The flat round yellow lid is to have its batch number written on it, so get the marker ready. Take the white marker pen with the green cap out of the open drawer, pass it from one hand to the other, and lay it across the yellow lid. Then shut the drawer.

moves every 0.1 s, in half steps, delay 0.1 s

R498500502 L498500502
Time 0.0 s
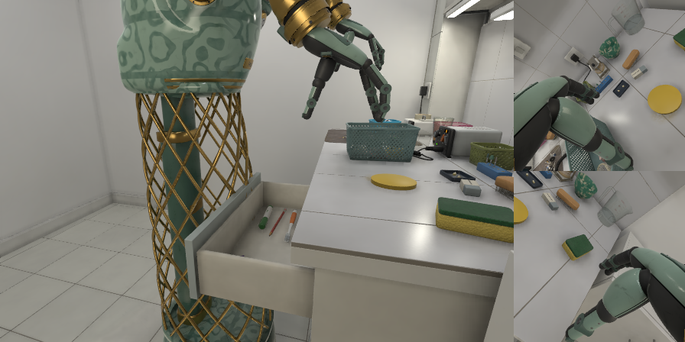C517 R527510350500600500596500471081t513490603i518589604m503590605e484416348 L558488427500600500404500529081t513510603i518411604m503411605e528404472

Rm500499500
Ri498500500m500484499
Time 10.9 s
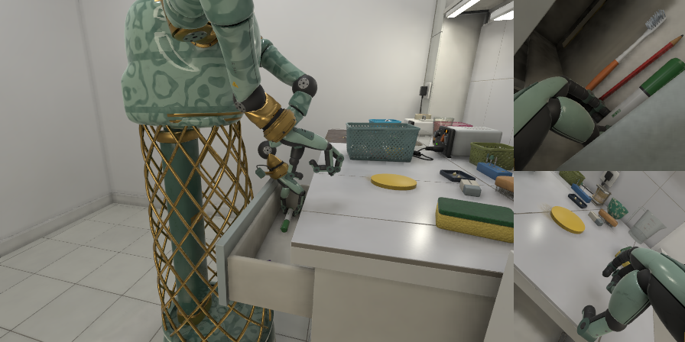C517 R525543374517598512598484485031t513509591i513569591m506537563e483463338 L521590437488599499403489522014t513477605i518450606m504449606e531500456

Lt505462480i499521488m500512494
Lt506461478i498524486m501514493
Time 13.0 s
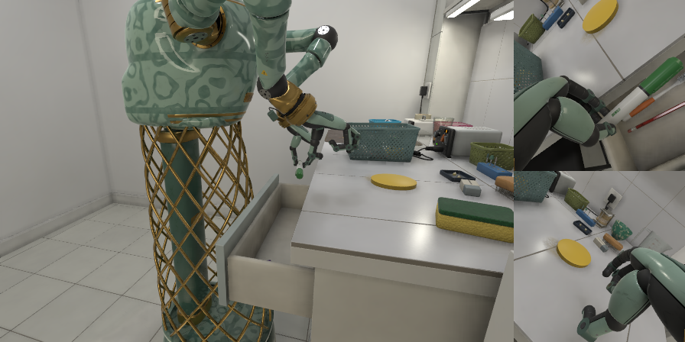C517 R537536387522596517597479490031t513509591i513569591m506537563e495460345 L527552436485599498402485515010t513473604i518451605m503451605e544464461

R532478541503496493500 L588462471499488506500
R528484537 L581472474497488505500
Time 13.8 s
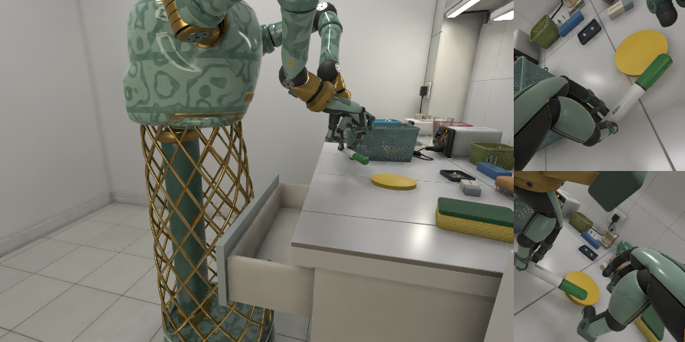C517 R549529401527594521596474494031t513509591i513569591m506537563e505457353 L555539426477597495403477500009t516473604i518451605m502452604e544450467

hold
hold
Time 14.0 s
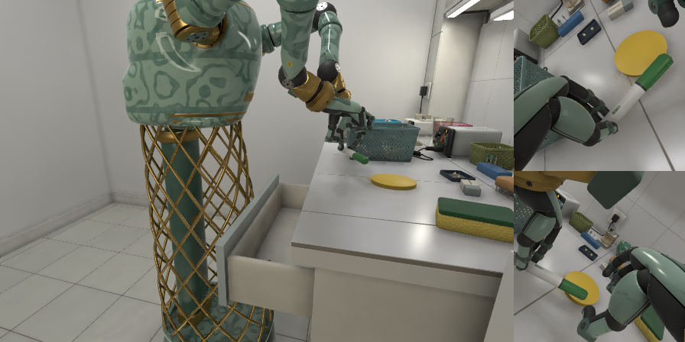C517 R549529401527594522596473494031t513509591i513569591m506537563e505457353 L555539426477597495403477500009t516473604i518451605m503452604e544450467

hold
L496500503
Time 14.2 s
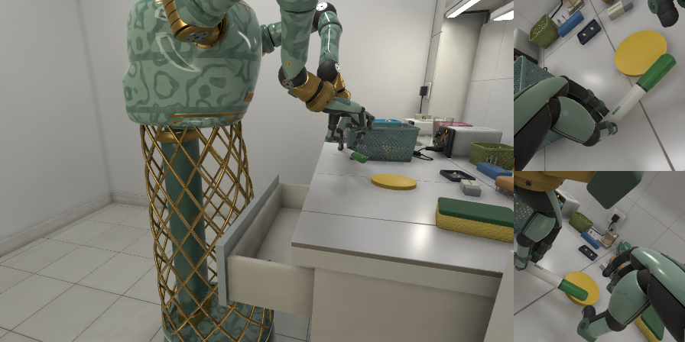C517 R549529401527594522596473494031t513509591i513569591m506537563e505457353 L555539426477597495403477500009t515473604i518451605m504452604e544451467

hold
L497500505
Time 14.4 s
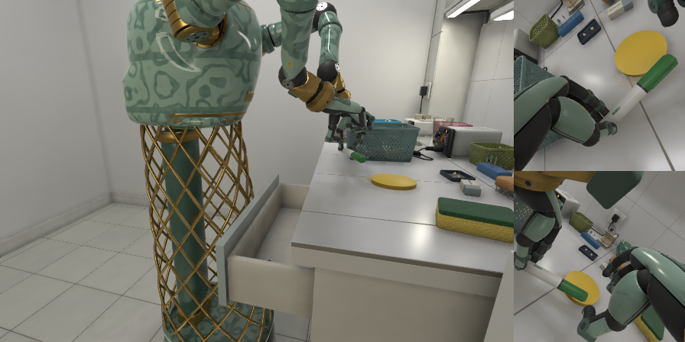C517 R549529401527594522596473493031t513509591i513569591m506537563e505457353 L555539426477597495403477500009t515473604i518451605m505451604e544451467

R498500502 Lt502463479m500512494
hold
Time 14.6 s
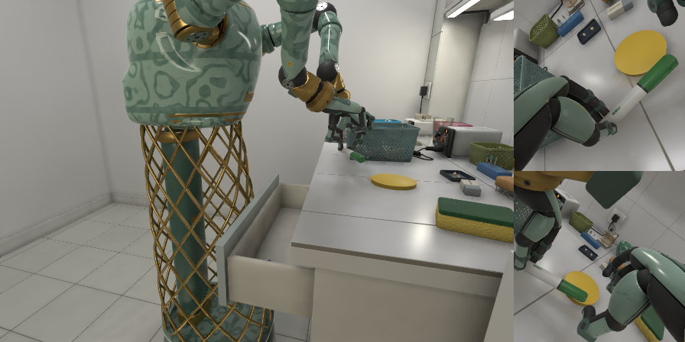C517 R549529401527594522596473493031t513509591i513569591m506537563e505457353 L555539427477597495403477500009t515473604i518451605m505451604e544450467

hold
R513520506502492500500t500501500i500499500
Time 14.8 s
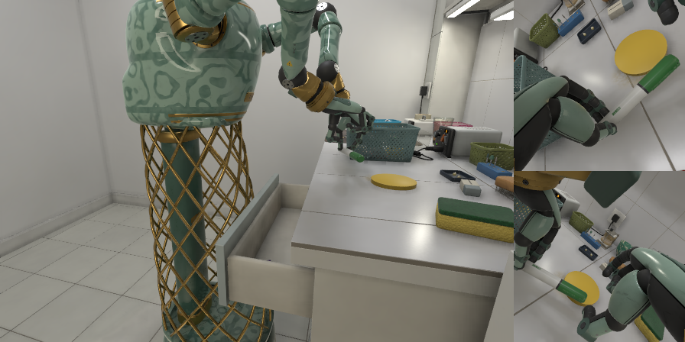C517 R549529401527594522596473493031t513509591i513569591m506537563e505457353 L555539427477597495403477500009t514473604i518451605m505451605e544450468

R526538507502482500500t500506499i500494499m500500499
R526544507502482500500t500502500i500497500m499500500
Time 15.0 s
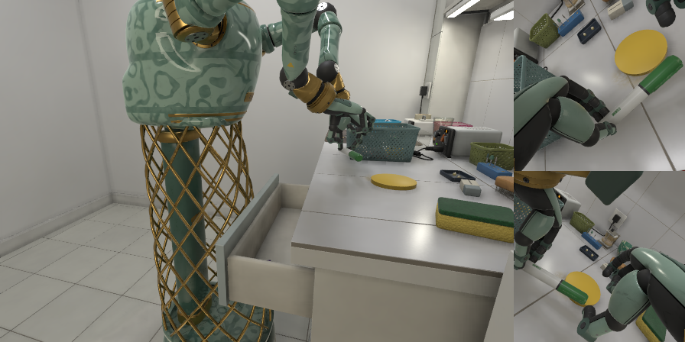C517 R550529401527594522596473494031t513509591i513569591m506537563e505458353 L555539427477597495403477500009t514473604i518451605m505451605e544450468

R520540510502486500500t501506499i501494499m500500499
R514536511500492500500t501500500i500501500m500500501
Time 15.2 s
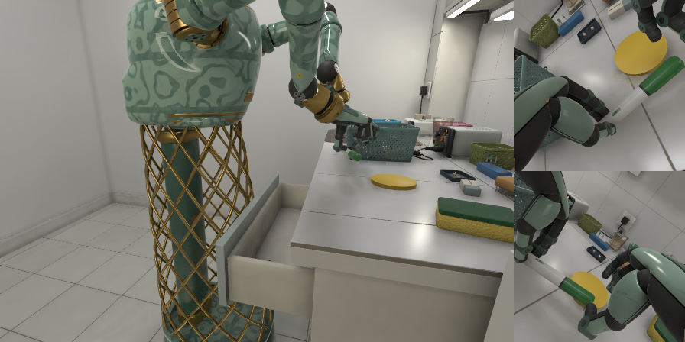C517 R553534401525593525596473501026t512512590i513566591m506537562e506462354 L555539427477597495403477500009t513473604i518451605m506450605e544450468

R508532511m500500501 Lm499514493
R502520508i500502501m500500501
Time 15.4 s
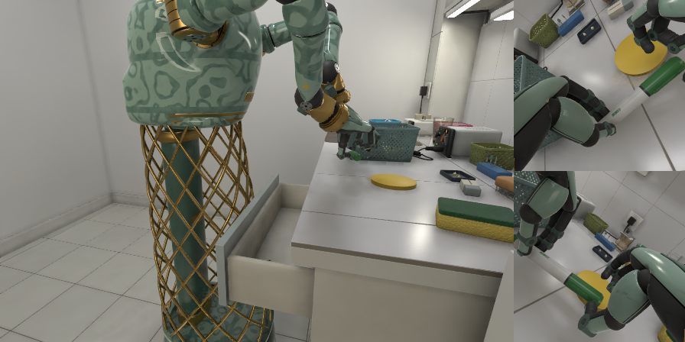C517 R556540403524593527596474506023t513515590i514564590m505537562e507465355 L555539427477597495403477500010t513473604i518451605m506450605e544450468

Ri500501501
Rm500500499
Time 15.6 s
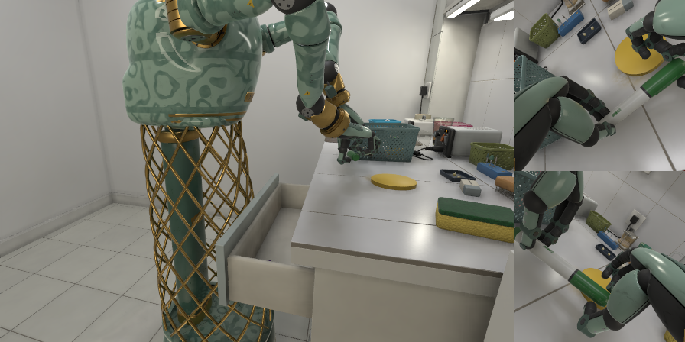C517 R556542404524593526596474506025t513513590i513566591m505537563e508468356 L555539427477597495403477500009t513473604i518451605m507450605e544450468

hold
hold
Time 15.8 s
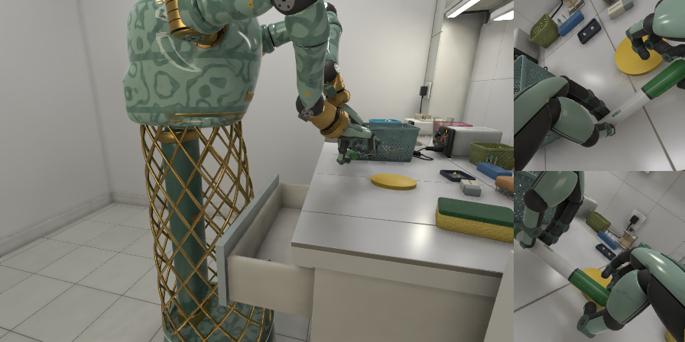C517 R556542404524593526596474506026t513513590i513566591m505537563e508468356 L555539427477597495403477500009t512473604i518452605m507450605e544450468

Li498523487m497516491
hold
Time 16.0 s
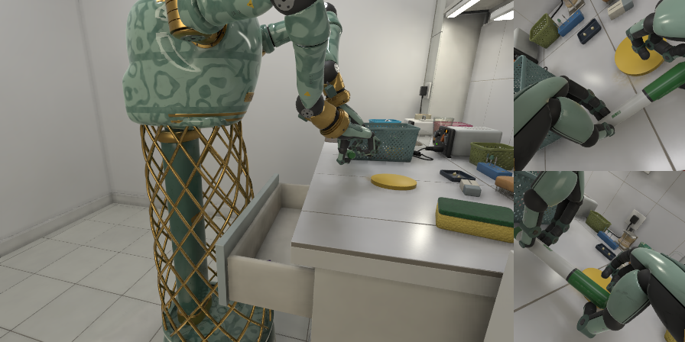C517 R556542404524593526596474506026t513513590i513566592m505537562e508468356 L555539427477597495403477500009t511473604i518452605m507450605e544450468

hold
R498498500 Lt508464480
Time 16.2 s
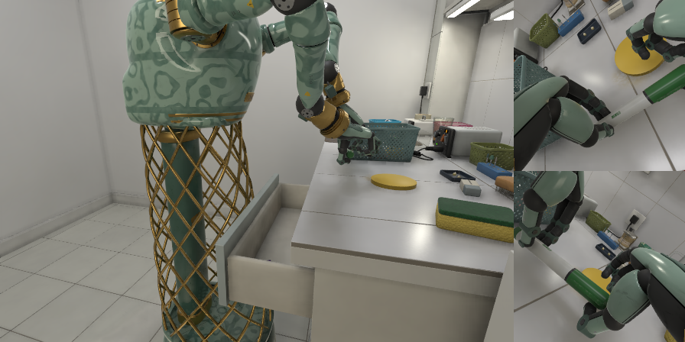C517 R556542403524593526596474506026t513513590i513566592m505537562e508468356 L555539427477597495403477500009t510473603i518452604m507449605e544450468

hold
hold
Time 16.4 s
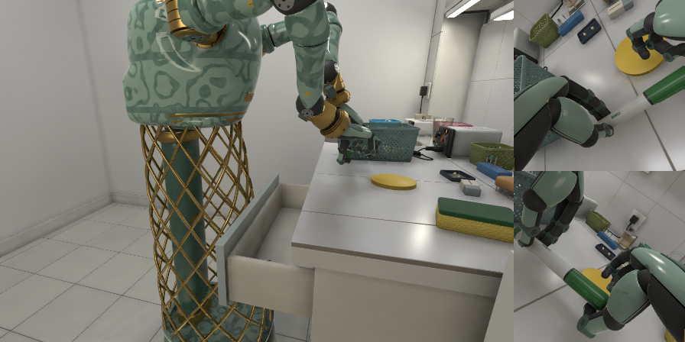C517 R556542403524593526596474506026t513513590i513566592m505537562e508468356 L555539427477597495403477500009t510472603i518452604m507449605e544450468

hold
R487498505496510499500t500504500i500495500
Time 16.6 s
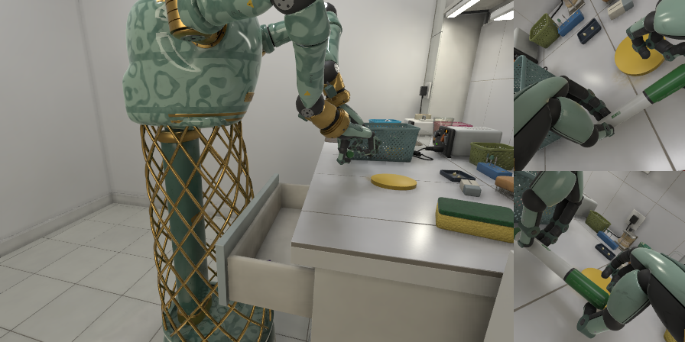C517 R556542403524593526596474506026t513513590i513566592m505537562e508468356 L555539427477597495403477500009t511473604i518452604m507449605e544450468

R475496507490522500500 Lt509464480m498517491
R473494509488526500500i500495500e519504527
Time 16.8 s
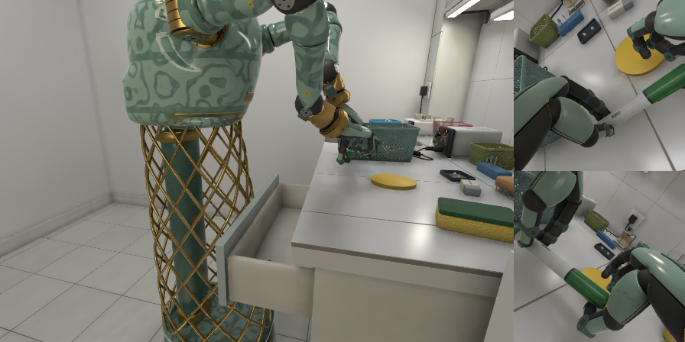C517 R555542403525594525596473503025t513513590i513565592m505537562e509467356 L555539427477597495403477500009t511473604i518452604m507449605e544450468

R479492508488526500500t500502500i500495500e517508525
R487494507490518500500i501495500 Lt506463479m503510495
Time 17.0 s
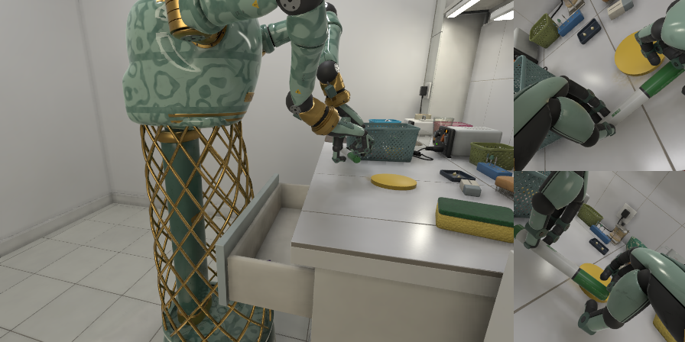C517 R553541404527595518596473495020t513516590i514562592m505537562e511467359 L555539427477597495403477500009t514473604i518452605m501452604e544450468

R493496503494510501500t501502500i501495500 Lt502465479i498523488m503510496
Rt501503500i501495500 Lt503475484i498523488m501502501
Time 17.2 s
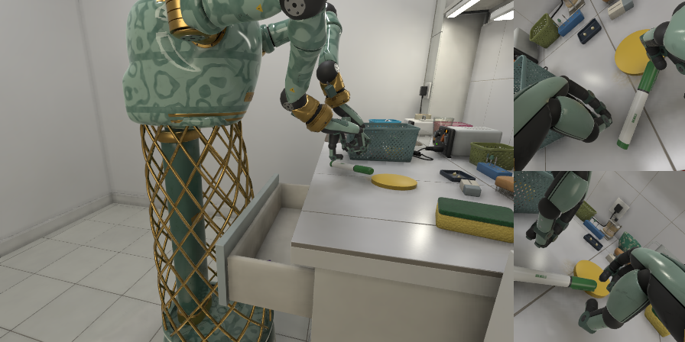C517 R551541404528595512596473488018t513517590i514559592m505537562e512468361 L555539427477597495403477500000t515460600i518455603m503463599e544450468

Rt501504500i501495500 Lt499510506i500499502m500494507
Rt500504500i500495500 Lt499507506i500502502m500495506
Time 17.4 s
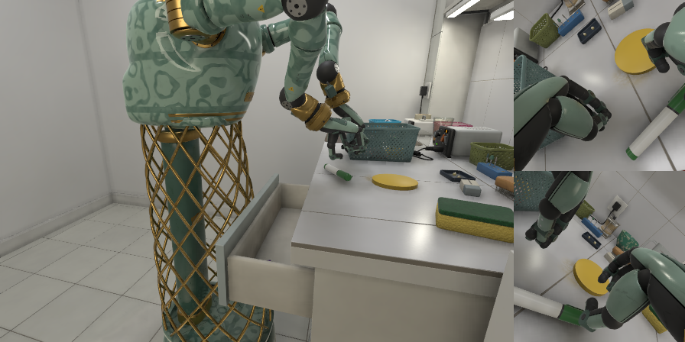C517 R551540404528595510595473487016t514518590i515556592m505537562e513468362 L555539427477597495403477500000t514457599i518455604m504463599e544450468

Rt500504500i500495500 Lt499505504i500504500
Rt500504500i500495500 Lt500491497i499510496m500502499
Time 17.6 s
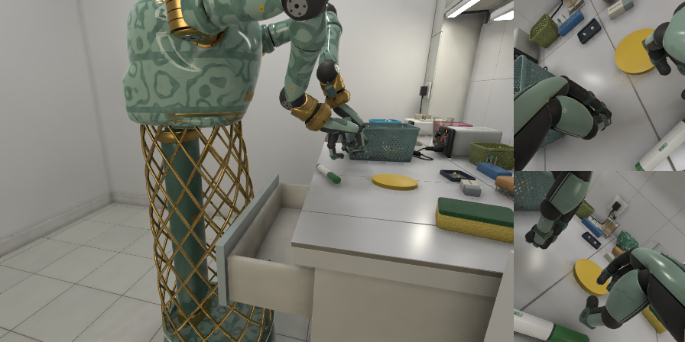C517 R551540404528595511596473487011t514521590i515553592m505537562e513468362 L555539427477597495403477500000t514462603i518453606m504460604e544450468

Rt500504500i500495500 Lt501482492i498514494m500505497
Rt500504500i500495500 Lt500491497i499508497m500502499
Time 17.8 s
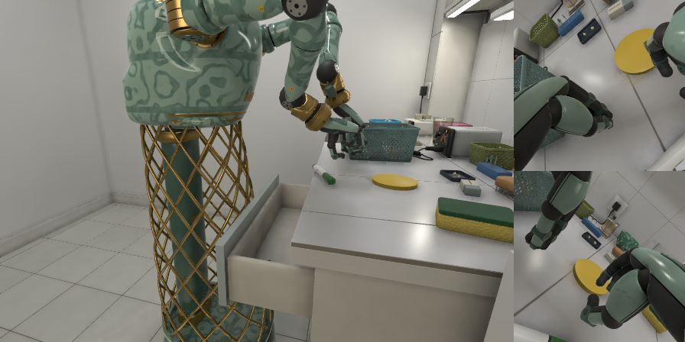C517 R551540404528595511596473487007t514523591i515550592m505537562e513468362 L555539427477597495403477500000t513463604i518456606m504460605e544450468

Rt500504500i501495500 Lt500499500i500503499m500499501
Ri501495499 Li500503499
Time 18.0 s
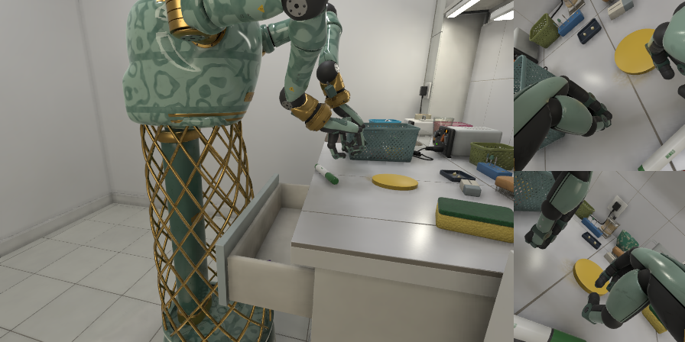C517 R551540404528595511596473487003t514526591i515547592m505537562e513468362 L555539427477597495403477500000t513461603i518456606m504461604e544450468

Rt500504500 Lt500499499
Rt500504500 Lt500499499
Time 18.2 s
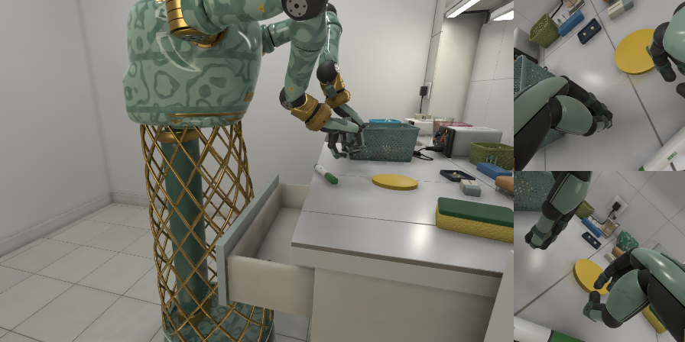C517 R551540404528595511596473487000t514528591i516544592m505537562e513468362 L555539427477597495403477500000t513463604i518456606m504460605e544450468

Rt500505500i500499500
Rt500505500 Li500503499
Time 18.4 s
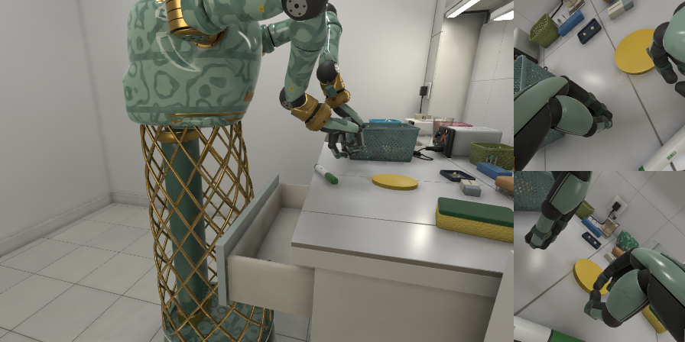C517 R551540404528595511596473487000t514530591i516543591m505537562e513468362 L555539427477597495403477500000t513463604i518455606m504460605e544450468

Rt500505500
Rt500501499
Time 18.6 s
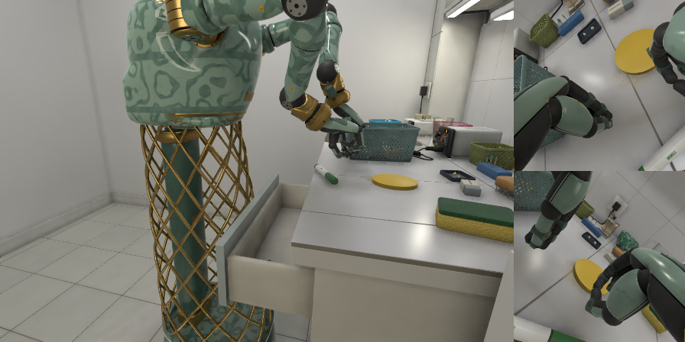C517 R551540404528595511596473487000t514532591i516543592m505537562e513468362 L555539427477597495403477500000t513463604i518456606m504460605e544450468

Rt501502498i501497498m500500499
Rt501502498m500500498 Lt499500500i500501500m500500499
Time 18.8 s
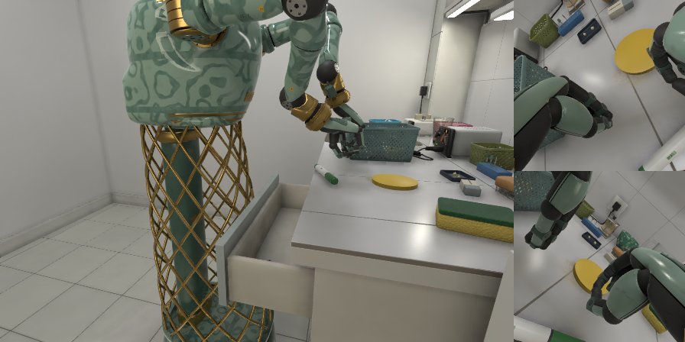C517 R551540404528595511596473487000t514533591i516543592m505537562e513468362 L555539427477597495403477500000t513463604i518456606m504460605e544450468

Ri500497498m500500497 Lt499510502i501489502m500505493
Lt499524503i498472502m501509479
